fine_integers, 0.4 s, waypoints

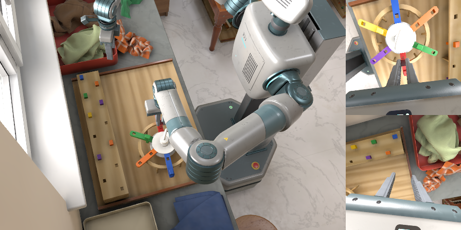R 611 -274 223, 0 0 -100, -36 -93 0, 52. L 485 75 156, 0 0 -100, 100 -6 0, 15. Base. Camera 717 677 1465, -20 -42 -89, -95 29 7
61124,-27437,22311,-30870,5737,-26,5158,48540,7469,15587,22834,21531,-1,1473,0,0,0

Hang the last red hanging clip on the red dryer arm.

61146,-27414,22295,-30883,5739,-24,5158,48615,7490,11619,22837,21540,11,0,-1,2,-4
